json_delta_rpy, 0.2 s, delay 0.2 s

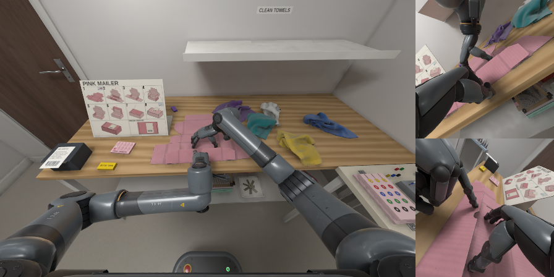R 607 16 16, 2 2 -100, 12 99 3, 96, tips 18 -11 121, 29 106 123, 6 108 124, -18 107 121. L 472 17 19, 19 2 -98, -98 -8 -19, 0, tips 39 -61 103, 25 -44 65, 6 -40 65, -20 -130 111. Base. Head 0 46. Camera 128 0 564, 70 0 -72, 0 -100 0

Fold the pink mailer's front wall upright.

{"right": {"grip": 0.89}, "left": {"position": {"x": -1.5, "y": 0.2, "z": 0.8}}}
